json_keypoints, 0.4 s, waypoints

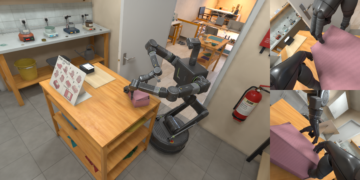R 494 -71 951, 25 -18 -95, 97 0 26, 63, tips 13 8 124, 24 86 125, 7 86 125, -10 41 66, -21 39 60. L 613 -15 902, 0 0 -100, -8 100 0, 90, tips 15 6 124, 23 -99 125, 6 -99 125, -10 -40 66, -21 -39 60. Base. Camera 1031 1009 1807, -33 -73 -60, -94 33 11
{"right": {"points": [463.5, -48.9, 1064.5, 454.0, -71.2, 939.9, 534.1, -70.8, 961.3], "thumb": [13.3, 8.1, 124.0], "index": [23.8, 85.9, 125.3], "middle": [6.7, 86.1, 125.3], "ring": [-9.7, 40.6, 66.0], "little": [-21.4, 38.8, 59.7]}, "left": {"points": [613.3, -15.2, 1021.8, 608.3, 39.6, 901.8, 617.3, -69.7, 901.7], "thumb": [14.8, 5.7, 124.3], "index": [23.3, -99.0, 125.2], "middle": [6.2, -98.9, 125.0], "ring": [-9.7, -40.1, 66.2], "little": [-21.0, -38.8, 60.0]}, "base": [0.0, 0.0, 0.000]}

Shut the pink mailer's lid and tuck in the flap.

{"right": {"points": [464.9, -42.4, 1067.9, 433.2, -67.4, 949.4, 504.4, -67.2, 951.7], "thumb": [18.1, 19.7, 123.9], "index": [23.7, 86.7, 125.3], "middle": [6.6, 86.3, 125.3], "ring": [-9.7, 40.6, 65.4], "little": [-20.9, 38.8, 58.7]}, "left": {"points": [611.3, -17.3, 1022.0, 607.1, 37.9, 902.2, 615.0, -71.4, 901.7], "thumb": [14.9, 5.8, 124.3], "index": [26.4, -99.5, 124.5], "middle": [6.2, -99.1, 125.0], "ring": [-9.7, -40.2, 66.2], "little": [-20.8, -38.7, 60.0]}, "base": [0.1, 0.1, -0.001]}
